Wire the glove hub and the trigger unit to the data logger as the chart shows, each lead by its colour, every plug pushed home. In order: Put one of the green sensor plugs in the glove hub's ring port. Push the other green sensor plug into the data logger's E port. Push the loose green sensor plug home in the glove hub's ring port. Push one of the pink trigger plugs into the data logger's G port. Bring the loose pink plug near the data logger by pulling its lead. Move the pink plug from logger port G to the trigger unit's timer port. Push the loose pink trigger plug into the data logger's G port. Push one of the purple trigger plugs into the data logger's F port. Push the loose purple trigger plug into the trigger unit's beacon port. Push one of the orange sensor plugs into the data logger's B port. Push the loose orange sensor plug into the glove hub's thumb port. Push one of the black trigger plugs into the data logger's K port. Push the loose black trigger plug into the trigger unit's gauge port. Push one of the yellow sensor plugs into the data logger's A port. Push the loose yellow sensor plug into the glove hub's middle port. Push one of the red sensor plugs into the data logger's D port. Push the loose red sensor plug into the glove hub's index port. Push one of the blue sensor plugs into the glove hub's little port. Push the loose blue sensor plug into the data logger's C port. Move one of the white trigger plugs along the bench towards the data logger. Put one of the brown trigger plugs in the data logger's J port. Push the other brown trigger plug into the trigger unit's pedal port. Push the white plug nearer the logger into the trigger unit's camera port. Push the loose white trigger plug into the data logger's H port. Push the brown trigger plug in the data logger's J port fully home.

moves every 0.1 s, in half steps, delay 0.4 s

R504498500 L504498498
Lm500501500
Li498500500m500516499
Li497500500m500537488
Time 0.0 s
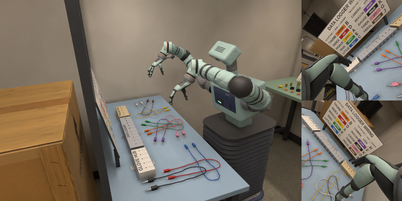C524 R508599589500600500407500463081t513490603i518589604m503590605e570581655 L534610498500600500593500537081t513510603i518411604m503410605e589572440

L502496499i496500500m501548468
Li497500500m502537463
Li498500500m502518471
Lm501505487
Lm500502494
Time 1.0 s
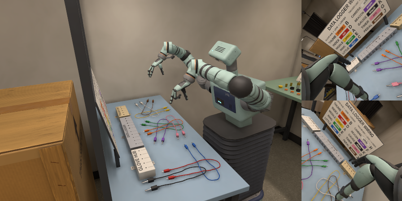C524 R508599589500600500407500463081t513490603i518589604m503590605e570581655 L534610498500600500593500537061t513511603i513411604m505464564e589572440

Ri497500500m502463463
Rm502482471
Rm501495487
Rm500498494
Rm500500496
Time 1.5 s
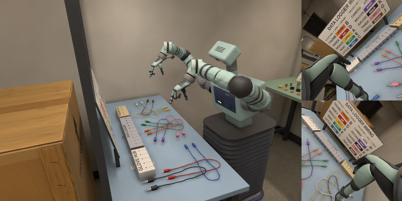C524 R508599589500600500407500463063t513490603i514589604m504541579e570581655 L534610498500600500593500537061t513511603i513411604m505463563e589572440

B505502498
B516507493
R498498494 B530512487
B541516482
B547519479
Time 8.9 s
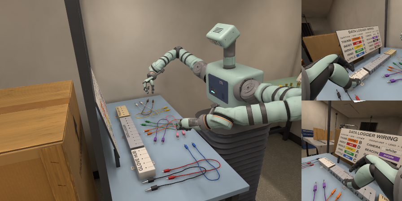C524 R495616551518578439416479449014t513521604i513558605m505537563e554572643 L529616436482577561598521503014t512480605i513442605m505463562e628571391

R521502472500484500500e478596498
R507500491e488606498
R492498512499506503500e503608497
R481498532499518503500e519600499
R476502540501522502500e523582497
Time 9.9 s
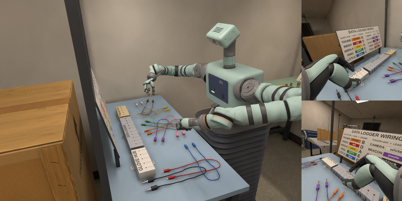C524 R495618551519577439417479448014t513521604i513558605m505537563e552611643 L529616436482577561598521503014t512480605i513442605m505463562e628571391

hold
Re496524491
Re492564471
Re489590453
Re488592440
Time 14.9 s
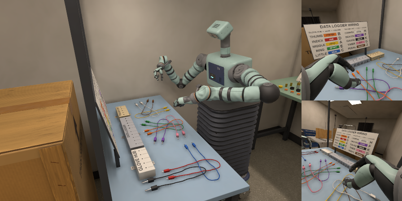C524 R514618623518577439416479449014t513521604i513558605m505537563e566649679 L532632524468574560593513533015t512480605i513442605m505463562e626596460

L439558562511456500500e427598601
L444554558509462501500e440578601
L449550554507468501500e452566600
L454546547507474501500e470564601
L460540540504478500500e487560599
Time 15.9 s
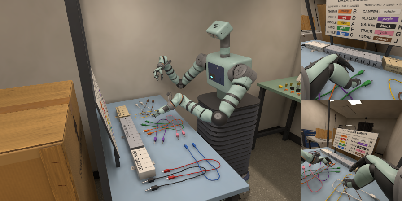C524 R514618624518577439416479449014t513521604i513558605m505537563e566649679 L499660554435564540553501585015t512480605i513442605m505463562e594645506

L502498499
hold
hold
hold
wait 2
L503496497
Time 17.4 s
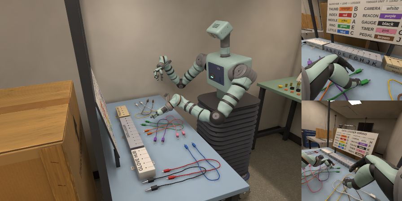C524 R514618624518577439416479449014t513521604i513558605m505537563e566649679 L497663555434564539551500586015t512480605i513442605m505463562e593646509

L479530513
L490524506500498500500
L498520501
L502512499
L502506499
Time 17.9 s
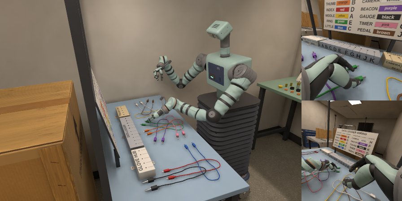C524 R514619624518577439416479449014t513521604i513558605m505537563e566649679 L490671559434565538549500587015t512480605i513442605m505463562e590647518

hold
hold
Lt500496500i500503500
Lt500494500i500505500
hold
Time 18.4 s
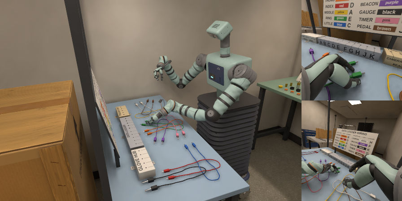C524 R514618624518577439416479449014t513521604i513558605m505537563e566649679 L489675560433565537548500587015t513480605i513442605m505463562e589647520

Lt499495500i500505500
Lt499496500i500505500
Lt499496500i500505500
Lt499495500i500506500
Lt499498500i500503500
Lt500491497i501509497m500500499
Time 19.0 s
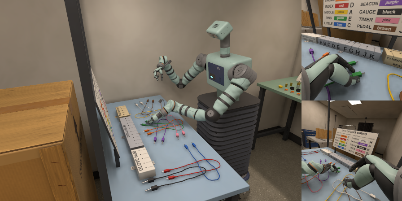C524 R514618624518577439416479449014t513521604i513558605m505537563e566649679 L489675560433565537548500588005t513473605i513448606m505463562e589647520

Lt501483493i503517492m500500497
Li503516493
L502490499t500490496i502509496m500500497
L504480498m500500497
L504464498
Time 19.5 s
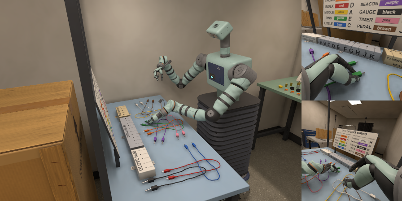C524 R514618624518577439416479449014t513521604i513558605m505537563e566649679 L489675560433565537548500588001t514471605i513452605m505463561e589647520

L503452497498502501500t501490497m500500497e492490490
L509450490496508495500e492484475
L518452482493518488500
L530452468485530480500t501489497i501511497m500500498
L538456456479538474500t502487495i502513495m500500498
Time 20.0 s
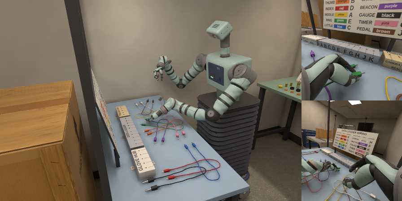C524 R514618624518577439416479449014t513521604i513558605m505537563e566649679 L489669559434565537549500587001t513471604i514451605m505463557e589646519

L543458452475544471500t502485495i502515494m500500498
L543458452473546470500t502483493i503517492m500499498e497444424
L544460454470546474500t502481492i503519491
L544464454467546477500t503478491i504521490
L541468457466546480500
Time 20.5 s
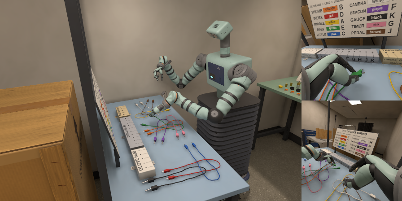C524 R514618624518577439416479449014t513521604i513558605m505537563e566649679 L498658550460582541572501569001t513471604i514452605m506463554e589639502

L540474462465546482500
L539478464462546486500
L538482465461546490500
L539482464460544493500
L541484464461544494500
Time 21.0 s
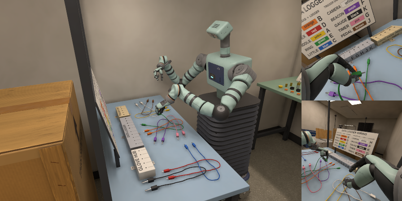C524 R514618624518577439416479449014t513521604i513558605m505537563e566649679 L510650538492597521595501532001t513470604i514452605m506462553e590625487

L542484465461544499500
L542484465460544503500
L542484465462546507500
L542484465463544511500
L542486465464542513500
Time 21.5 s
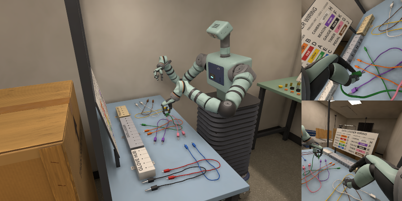C524 R514618624518577439416479449014t513521604i513558605m505537563e566649679 L521646527498599485599501489001t514470604i514452605m506462553e595616477

L541488468467540514500
L531490474477530512500t503482492i503517492
L519492483486520508500t503480491i503519491
L510496494t502486495i502513495
L504498498498502501500t500491497i501509497
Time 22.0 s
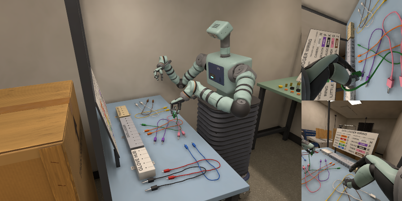C524 R514618623518577439416479449014t513521604i513558605m505537563e566649679 L532642517474586457586500449001t514470604i514452605m506462553e609611467

Li501509497
hold
hold
hold
hold
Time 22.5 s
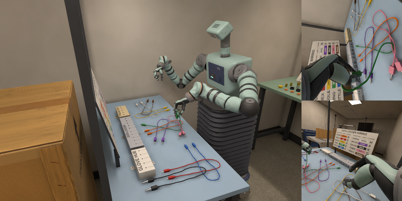C524 R514618623518577439416479449014t513521604i513558605m505537563e566649679 L534641515467582454581500442002t515471604i513451605m506462553e614609465

L503496501
hold
L503498501
hold
hold
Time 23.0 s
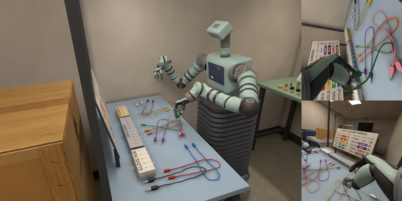C524 R514618623518577439416479449014t513521604i513558605m505537563e566649679 L534641515467582454581500442002t515471604i513451605m506462553e614609465

hold
B505505500
B514514500
B524522500
B532530500
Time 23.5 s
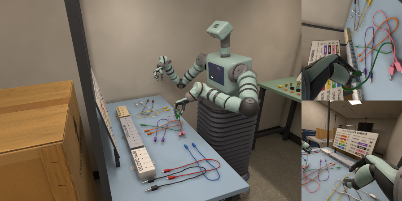C524 R514618623518577439416479449014t513521604i513558605m505537563e566649679 L534641515467582454581500442002t515471604i513451605m506462553e614610465

B538537500
B542540500
Lt499491497i502510496 B543541500
L504494505 B542540500
B539537500
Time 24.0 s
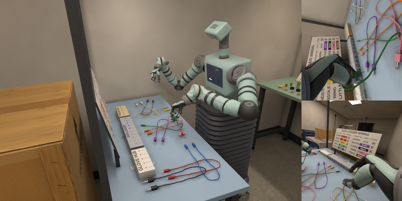C524 R505618606518577439416479449014t513521604i513558605m505537563e556649662 L524641498467582454581500442002t515471604i513451605m506462553e605610448

B532531500
B524523499
B516514500
B506506500
hold
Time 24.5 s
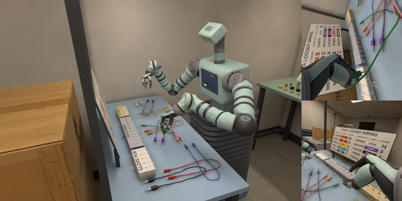C524 R489619579518577439416480449014t513521604i513558605m505537563e541649636 L508642471467583454581500442002t514471604i514451605m506462553e589609422

hold
hold
hold
hold
hold
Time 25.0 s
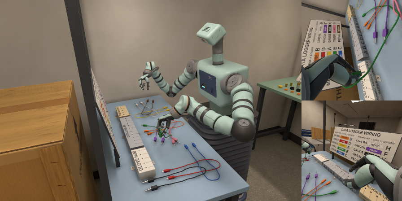C524 R488618576518577439416479449014t513521604i513558605m505537563e539649632 L507640468467582454581500442002t514471604i514451605m506462553e586609417

hold
L504494500
L511488485500496500500
L519482462500490500500
L533470432500484500500
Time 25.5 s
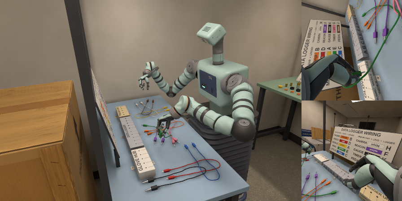C524 R487618576518577439416479449014t513521604i513558605m505537563e539649631 L506641467467582454581500442002t514471604i514451605m506462553e586609417

L544458408500478500500
L551450397500476500500t500489496i502511496
L552450394500474500500t500487496i502513495
L552450394498474501500t500485495i502516494
L551450393497474499500t501482494i503518493
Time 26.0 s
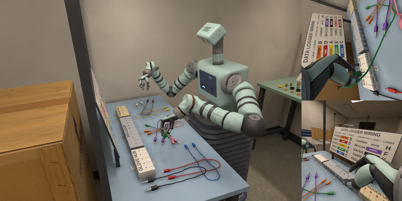C524 R487618576518577439416479449014t513521604i513558605m505537563e539649631 L513635453473583451587500452002t514471604i514451605m506462553e599599412

L549450393499474498500t500489496i502511496
L549448393500474500500t500490497i502510497
L552448394500472500500
L554450394499472498500e535428548
L552450394497474499500t500489496i502512495
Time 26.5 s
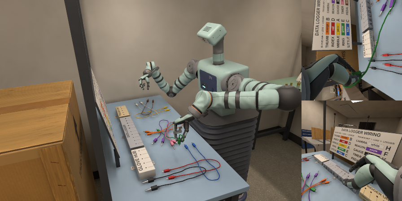C524 R487618576518577439416479449014t513521604i513558605m505537563e539649631 L527622423485582445597500474001t514470604i513451605m506462553e623568416

L547452403498476501500t500486495i502515494
L537464426500482500500t501484494i503517493
L526476453499488498500t501482493i503519492
L512486478t501480492i503521491
Lt501486495i499514494
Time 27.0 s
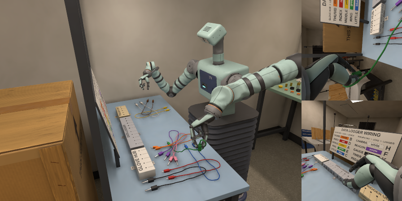C524 R487618576518577439416479449014t513521604i513558605m505537563e539649631 L541609393499582443600500499002t514471604i514451605m506462553e633548429

L503496501t501490497i499510496
hold
Li501511496
hold
hold
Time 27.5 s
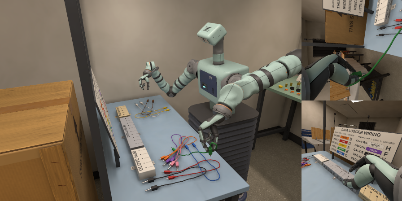C524 R487618576518577439416479449014t513521604i513558605m505537563e538649631 L544606387503582443600500504001t513471604i514452605m506462553e634546430

hold
hold
hold
hold
hold
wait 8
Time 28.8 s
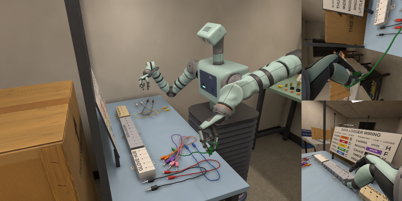C524 R487618576518577439416479449014t513521604i513558605m505537563e539649631 L544606387503582443600500504002t513471604i513451605m506462553e634546430

L502484514498508501500
L499470529497518503500
L495450550495530504500
L493430568493542505500t501486495i502513495
L493420577493548505500t501484494i503515494
L492420579494550507500t501482494i503517493
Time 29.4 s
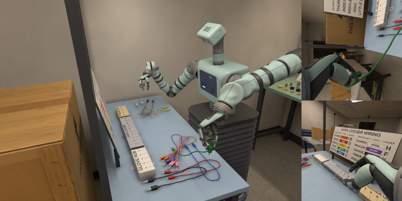C524 R487618576518577439416479449014t513521604i513558605m505537563e538649631 L544603389498582442600501497002t513471604i513451605m506462553e635545432

L492420579494550507500t502480492i504520491
L491418577494552507500t502478491i503522490
L491418577497552508500t502477490i504523489
L491418577497552510500
L488420576497550510500
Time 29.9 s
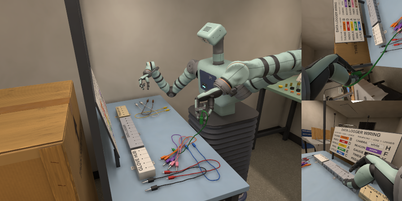C524 R487618576518577439416479449014t513521604i513558605m505537563e539649631 L540582410468577444589504455001t513470604i513451605m506462553e646548435

L489422574499546507500
L488430570500538506500
L485438564500530506500
L487442562500522504500
L486444560501520502500
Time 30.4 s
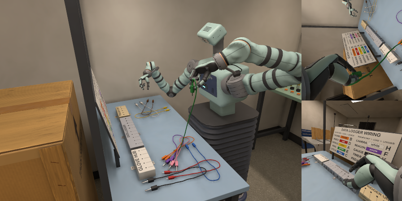C524 R487618576518577439416479449014t513521604i513558605m505537563e538649631 L536561431440571463559508419000t512470604i515452605m506462553e642556427

L485446558501518502500
L485448558500518504500
L485448558500518504500
L486446560501518502500
L486446560501518502500
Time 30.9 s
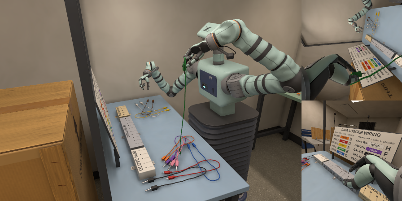C524 R487618576518577439416479449014t513521604i513558605m505537563e538649631 L532545448432569478539509408000t512470604i515452605m506462553e620562417

L486448560500518504500
L487450557500518504500e440472523
L488454550502516504500
L492464538502512504500
L495476526501508502500
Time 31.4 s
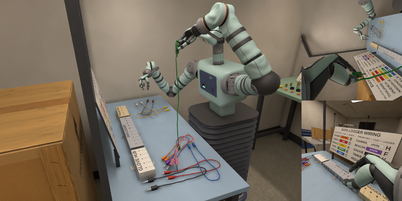C524 R487618576518577439416479449014t513521604i513558605m505537563e539649631 L527531465427568490522510403000t511470604i515452605m506462553e595559418

L498486512
hold
L504498500
L504498500
hold
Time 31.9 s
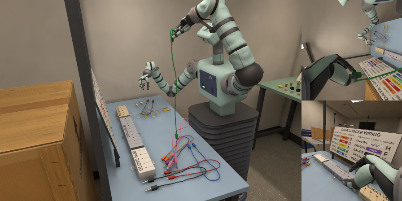C524 R487618576518577439416479449014t513521604i513558605m505537563e539649631 L524523474426567498513510401000t510470604i515452605m506462553e586554423

hold
hold
Lt507478491
hold
hold
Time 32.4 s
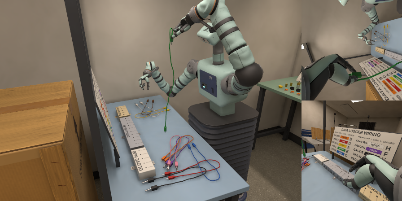C524 R487618576518577439416479449014t513521604i513558605m505537563e539649631 L524523474426567498513511401000t509469604i515452605m506462553e586554423

hold
hold
hold
hold
hold
